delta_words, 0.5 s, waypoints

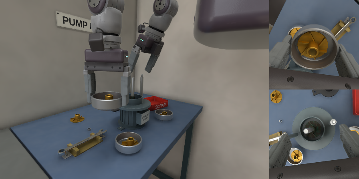R 22 43 551, -33 91 26, 72 6 69, 94. L -66 107 344, 1 100 0, -98 1 20, 82. Base. Camera 276, 1 23 97, 100 -3 0

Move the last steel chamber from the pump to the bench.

R left 2 down 1 near 3 ccw 2 L left 8 down 37 near 29 ccw 2 close 13 B500500500
